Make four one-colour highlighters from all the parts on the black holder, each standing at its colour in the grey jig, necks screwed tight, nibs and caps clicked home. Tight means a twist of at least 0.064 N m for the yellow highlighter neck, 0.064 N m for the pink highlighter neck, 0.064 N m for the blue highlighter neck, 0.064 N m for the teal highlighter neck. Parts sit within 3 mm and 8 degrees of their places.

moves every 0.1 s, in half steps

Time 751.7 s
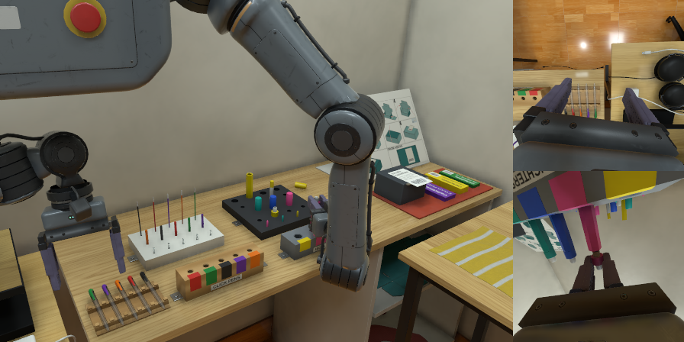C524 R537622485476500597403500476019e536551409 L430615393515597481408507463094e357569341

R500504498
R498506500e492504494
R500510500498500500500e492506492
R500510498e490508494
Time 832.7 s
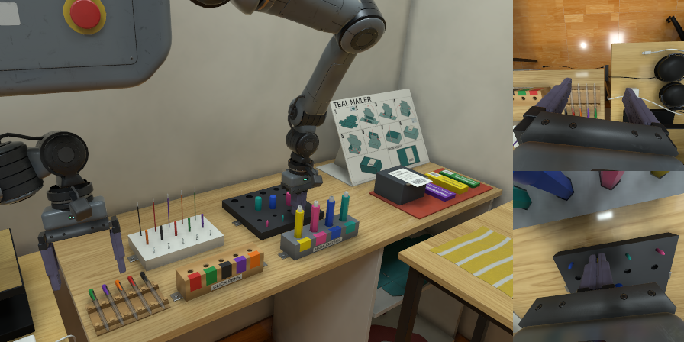C524 R530647509501600500417501445004e548515472 L430615393515597481408507463094e357568341

hold
R500488500
R500474498500496500500
R501456485500480500500
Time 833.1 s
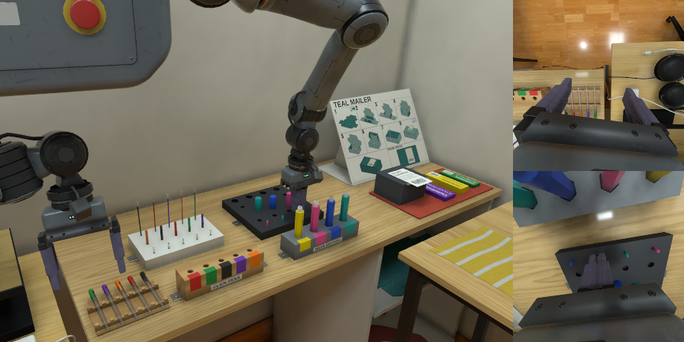C524 R529643509501600501419501442004e549513471 L430615393515597481408507463094e357568341

R498442467498460500500
R497434445498448500500
R496434429500444500500
R494436423500442500500
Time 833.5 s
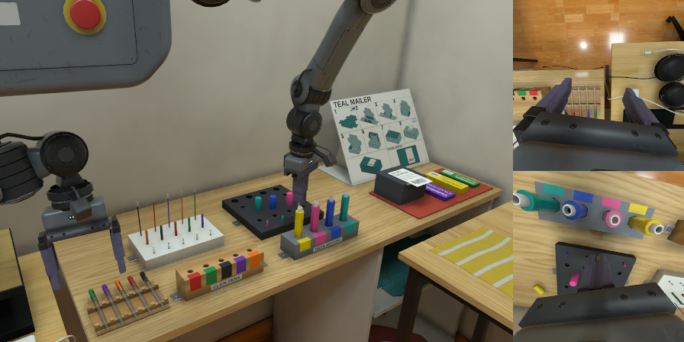C524 R529630498501600501443501418004e553496468 L430615393515597481408507463094e357568341

R494438421499442502500e509422475
R492438424499442502500e504422474
R493444426498442500500e498426482
R496468439498446500500
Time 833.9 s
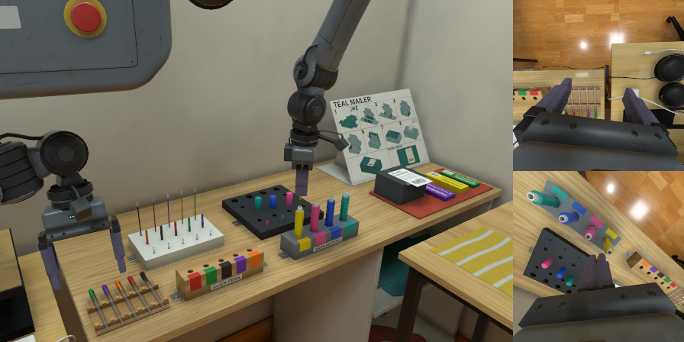C524 R527616479500600500489500401004e554478464 L430615393515597481408507463094e357569341

R497498460500454502500
R497510478500472500500
R500512492
R500508502
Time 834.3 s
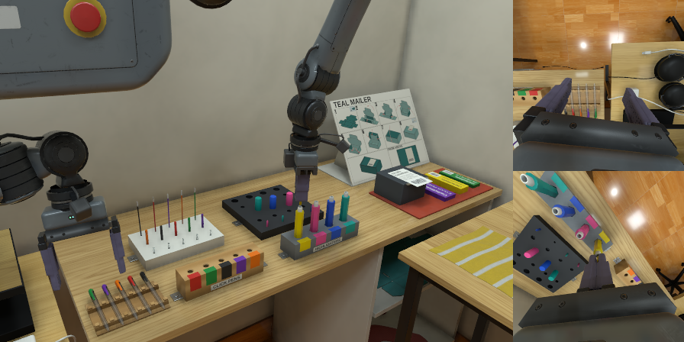C524 R527618475500600500507500400004e553477464 L430615393515597481408507463094e357569341

hold
hold
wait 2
R498502500
R498506500
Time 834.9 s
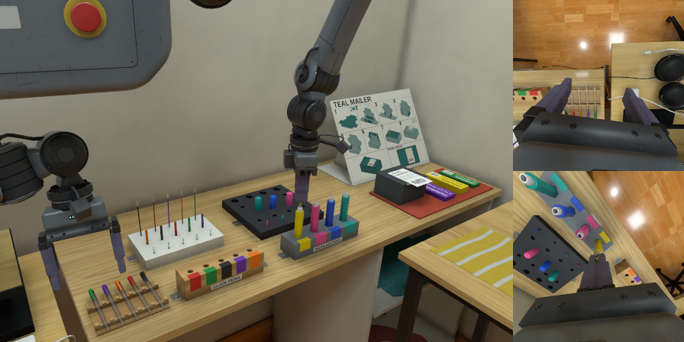C524 R527618476500600500506500400004e553478464 L430615393515597481408507463094e357569341

R500510500
R500510500
R500510500
R500512500
